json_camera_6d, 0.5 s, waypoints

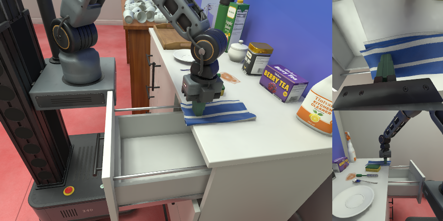R 92 -3 586, -5 80 60, 97 -10 22, 0. Camera 1158, 7 -80 -60
{"arm": {"position": [0.092, -0.003, 0.586], "rotation": [-0.232, -0.598, 0.767, 0.971, -0.098, 0.217], "gripper": 0.000}}

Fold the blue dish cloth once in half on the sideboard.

{"arm": {"position": [0.082, -0.004, 0.586], "rotation": [-0.253, -0.599, 0.759, 0.966, -0.107, 0.237], "gripper": 0.000}}
